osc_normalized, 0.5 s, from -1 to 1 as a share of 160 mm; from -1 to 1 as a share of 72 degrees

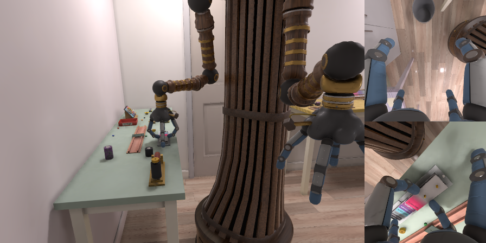R 316 -338 23, 0 0 -100, 73 -69 0, 39, tips 0 -31 162, 137 0 165, 0 27 163, -137 0 165. L 492 466 146, 0 0 -100, 0 -100 0, 195, tips 0 110 179, 110 0 179, 0 -110 179, -110 0 179. Base. Camera 1095 537 445, -71 -65 -27, -67 74 -4

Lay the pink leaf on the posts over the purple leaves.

[-0.002, 0.003, 0.011, 0.000, 0.000, 0.000, 0.64, 0.000, 0.000, 0.000, 0.000, 0.000, 0.000, 0.000, 0.000, 0.000, 0.000, 0.000, 0.000, 0.000, 0.000, 0.000, 0.000, 0.000, 0.000, -1.00, 0.000, 0.000, 0.000, 0.000, 0.000, 0.000, 0.000, 0.000, 0.000, 0.000, 0.000, 0.000, 0.000, 0.000, 0.000]
